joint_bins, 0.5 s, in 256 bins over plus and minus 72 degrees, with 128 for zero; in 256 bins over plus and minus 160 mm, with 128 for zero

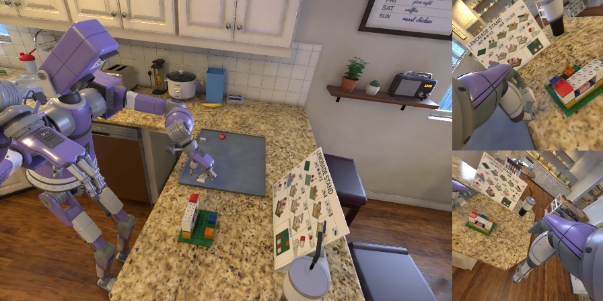R joints 104 71 -29 115 -93 113 -144, 382 -334 389, 0 0 -100, 100 0 0, 96, tips 15 -12 123, 21 106 124, 4 106 125, -13 107 122. L joints 95 25 -74 97 44 -84 66, 570 17 134, 2 -5 -100, -100 3 -2, 16, tips 16 -25 107, 18 -67 108, 6 -45 63, -10 -43 56. Torso joints 483. Base. Camera 781 -641 782, -15 80 -58, 97 24 8

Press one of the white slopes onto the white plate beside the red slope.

128 128 128 128 128 128 128 255 128 128 128 128 128 128 128 128 128 128 128 128 131 97 124 106 120 117 146 3 128 128 128 128 128 128 128 128 128 128 128 128 128 128 128 128
